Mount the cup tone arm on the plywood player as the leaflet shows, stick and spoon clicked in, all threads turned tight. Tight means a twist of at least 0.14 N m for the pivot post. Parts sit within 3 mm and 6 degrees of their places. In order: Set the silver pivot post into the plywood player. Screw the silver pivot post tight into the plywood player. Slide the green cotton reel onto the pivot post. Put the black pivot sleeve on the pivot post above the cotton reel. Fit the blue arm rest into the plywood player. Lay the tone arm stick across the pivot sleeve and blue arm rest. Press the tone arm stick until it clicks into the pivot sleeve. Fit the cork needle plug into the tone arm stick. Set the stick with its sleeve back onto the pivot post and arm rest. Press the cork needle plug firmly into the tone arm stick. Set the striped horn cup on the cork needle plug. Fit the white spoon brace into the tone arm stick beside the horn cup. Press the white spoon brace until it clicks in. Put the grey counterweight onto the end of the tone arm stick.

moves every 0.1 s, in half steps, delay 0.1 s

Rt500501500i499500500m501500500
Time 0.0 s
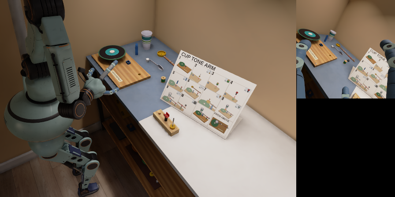C543 R461657451539508592592498461142t500418647i571541647m429541647e421575429

R500484497497500500500t500512500i490494500m510494500
R501458494496500501500
R502442483481504502500t500511500i491495500m509495500
R505438464462508503500t500507499i491495499m509495499
R507452450450510503500t500506500i491495500m509495500
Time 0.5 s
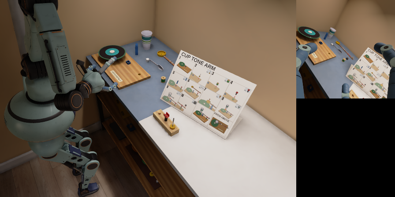C543 R461648448541518590591494460122t500431647i560535647m440535647e415569437

R508478444447510503500t500505500i491495500m509495500
R511492442444512502500t500506500i490494500m510494500
R511498442442512504500t500507500i490494500m510494500
R509498446442510504500t500508500i490494500m510494500
R509498446442510504500t500508500i490494500m510494500
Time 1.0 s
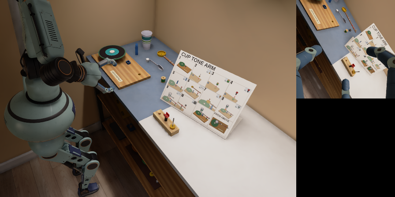C543 R464644432547560564588475458094t500441647i546526647m454526647e401562455

R509500446442510504500t500508500i490494500m510494500
R510500444441510502500t500508500i490494500m510494500
R510500444441510502500t500508500i489494500m511494500
R509500446442510504500t500511500i489494500m511494500
R510502447442510504500t500512500i495497500m505497500
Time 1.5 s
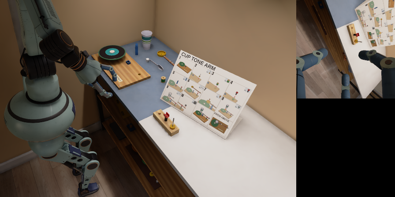C543 R466644415550585519585457469063t500453647i531518647m469518647e392560469

R510504447442510504500t500512500i495497500m505497500
R510504444441510505500t500512500
R510504444441510505500t500502499i494497498m506497498
R510504450447510503500t500505498i491495497m509495497
R509504458454508502500t500503500i501500500m499500500
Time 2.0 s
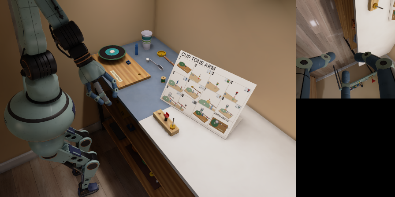C543 R469644398546583468584448487042t500467646i524514646m476514646e385561476

R505504474468506501500m497502501
R503504490487502500500
hold
Ri501501500
hold
hold
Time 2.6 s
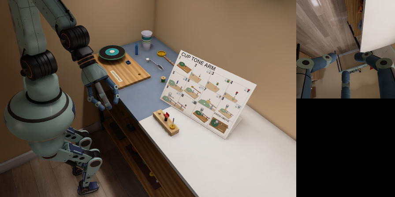C543 R470644393545576452584446494042t500471647i525515647m475515646e384560475

B501500501
B509498504
B522494509
B536490515
B547487520
B554485523
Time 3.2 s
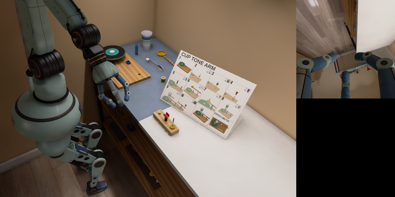C543 R483644398547576454584446497042t500471647i525515646m475515646e392560477

B555485523
B553486522
B546488520
B536490516
R494498499 B524493510
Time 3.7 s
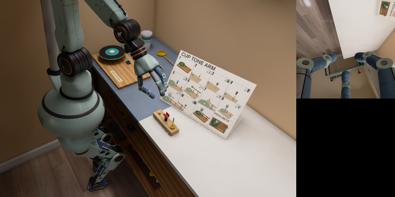C543 R518645413550576458585447504042t500471647i525515646m475515646e420560483

hold
hold
hold
hold
hold
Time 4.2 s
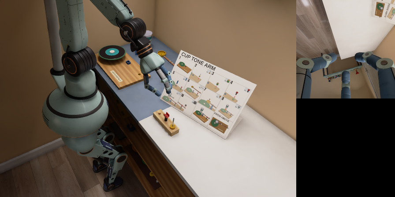C543 R521644415551576459584446505042t500471647i525515647m475515646e426560485

hold
hold
hold
R508520507504498509500
R517542512511496517500
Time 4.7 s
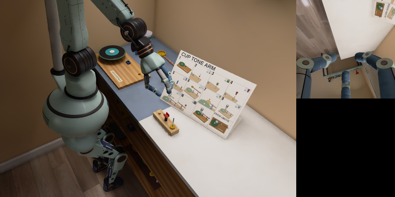C543 R522645415550576459585447505042t500471647i525515646m475515646e426560485

R525560516514494522500
R529570521517494525500
R530574523519494528500
R530574523519492528500
R530574523519492528500
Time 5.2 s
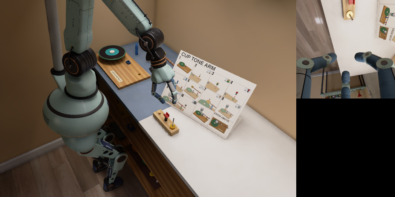C543 R528661420534590472594465503042t500471647i525515646m475515646e442561476

R530576523521492527500
R530574523519492525500
R530576523519492525500
R527578519520492523500
R523578517517494519500
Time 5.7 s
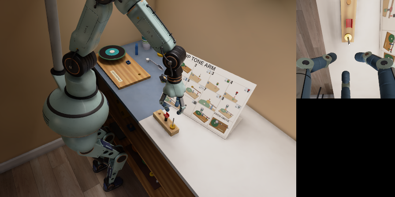C543 R536684428508599493599492507042t500471647i525515646m475515646e467569465

R514564512512496513500
R506548505
R501526502
R498508501500500500500
hold
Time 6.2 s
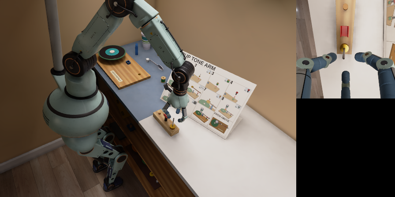C543 R539697430500600500600500510042t500471647i525515647m475515646e480578459

hold
R497518500
R494538499
R494552499
R499554498
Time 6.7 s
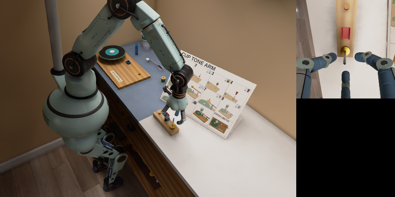C543 R538703430500600500600500509042t500471647i525515646m475515646e482580458

R500550500
R498544501
R498534501
R500526500
hold
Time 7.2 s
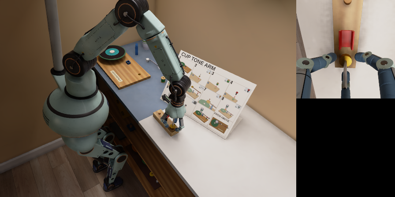C543 R538714430500600500600500509042t500471647i525515647m475515646e488586456

R500504500
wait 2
Rt500505500i496498500m504497500
hold
Rt500505500
Rt500505500i496498500m504498500
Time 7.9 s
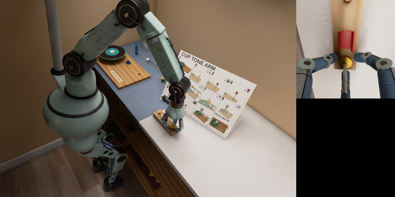C543 R538716430500600500600500509036t500474647i523514646m477513647e489587455

Rt500505500i497498500m501500500
Rt500505500i497498500
Rt500505500i497498501
Rt500500499i497498501
Rt500499499i499499500
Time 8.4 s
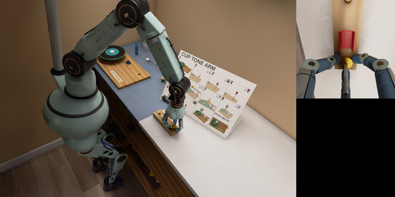C543 R538716430500600500600500509029t500480647i519511647m479513647e489587455

Rt500511495i488493494m513492494
Rt500522490i477487486m524486486
Rt500525488i474485482m527484483
R500488500t500519491i480487487m519488489
R500464500i480485486m519487488
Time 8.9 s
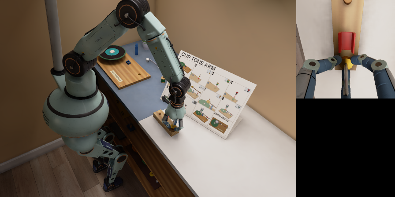C543 R538716430500600500600500509022t500482646i516511646m483511645e489587455

R501438502499498498500i479485486m520487488
R501414504499494496500t500520489i478484484m522486486
R498402511500490493500t500523487i475483482m525484484
R496396518499482488500t500525485i472481479m527483481
R495402529496474485500
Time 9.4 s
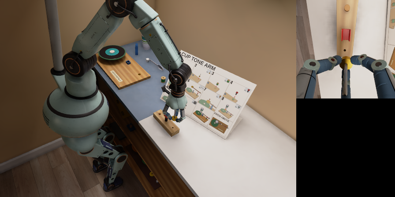C543 R538701431503600500599497513021t500482646i516511645m483511645e479577460

R493406538494464479500i473481479
R492416546491458474500
R492426549488454471500
R492440549485456471500
R493450550483456471500
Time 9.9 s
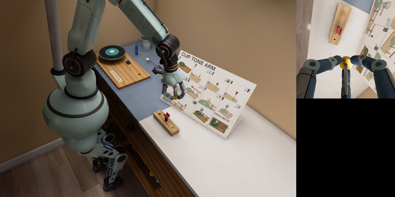C543 R537675440523597497588481543021t500483646i516510645m484511645e455564472

R493456553481454472500
R493460553478454471500
R491462554475456474500
R491464557473456475500
R494472548478464481500
